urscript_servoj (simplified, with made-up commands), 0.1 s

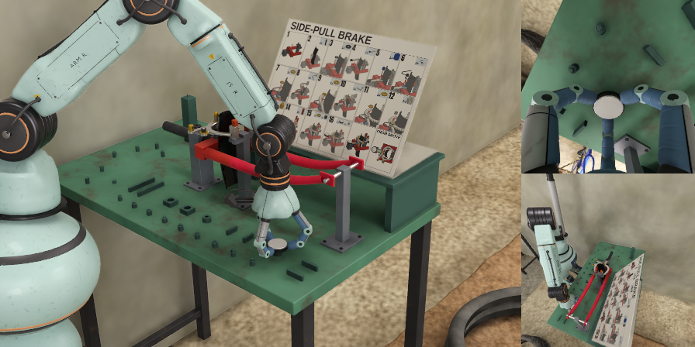R joints 64 39 105 15 33 -74, 182 -451 12, 0 0 -100, 100 -6 0, 37, tips 0 -25 132, 23 13 131, -25 14 132. Torso joints 245. Base. Camera -977 -1106 826, 78 46 -43, 50 -87 -3
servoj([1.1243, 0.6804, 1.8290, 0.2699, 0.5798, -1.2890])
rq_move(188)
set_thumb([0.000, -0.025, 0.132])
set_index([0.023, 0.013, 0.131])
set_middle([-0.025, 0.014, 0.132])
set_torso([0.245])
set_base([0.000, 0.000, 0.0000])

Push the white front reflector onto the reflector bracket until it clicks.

servoj([1.1179, 0.6078, 1.8747, 0.2594, 0.6035, -1.2932])
rq_move(214)
set_thumb([0.000, -0.013, 0.125])
set_index([0.007, 0.004, 0.122])
set_middle([-0.008, 0.004, 0.122])
